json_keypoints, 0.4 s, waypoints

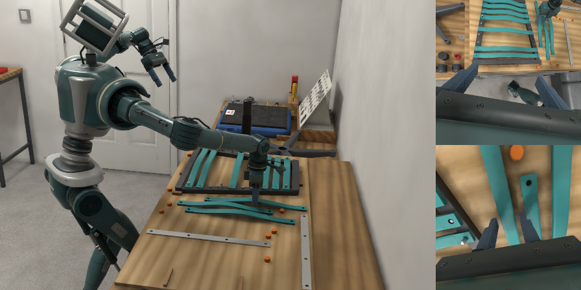R 382 -549 838, -1 -1 -100, -71 -70 1, 40. L 323 -37 1160, 26 -54 -80, -86 -51 7, 110. Base. Camera -603 -1615 1641, 56 74 -38, 80 -60 3
{"right": {"points": [382.5, -548.5, 957.9, 403.2, -527.9, 837.6, 360.3, -570.4, 838.1]}, "left": {"points": [292.2, 28.7, 1255.9, 267.2, -69.4, 1164.4, 379.0, -3.7, 1155.7]}, "base": [0.0, 0.0, 0.000]}

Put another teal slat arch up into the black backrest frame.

{"right": {"points": [382.6, -548.8, 955.6, 389.2, -542.2, 835.6, 374.7, -556.6, 835.7]}, "left": {"points": [292.0, 28.8, 1255.8, 267.0, -69.3, 1164.3, 378.8, -3.5, 1155.6]}}
